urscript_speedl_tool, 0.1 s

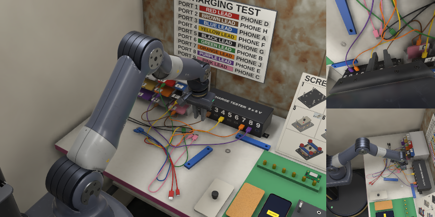R 123 896 1082, 9 99 12, -85 1 53, 19. Base. Camera 980, -1 62 78, 100 2 0

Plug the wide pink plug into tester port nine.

speedl(in_tool([0.103, -0.015, 0.061, -0.01, -0.03, -0.09]), a=5)
rq_move(212)
set_base([0.000, 0.000, 0.00])
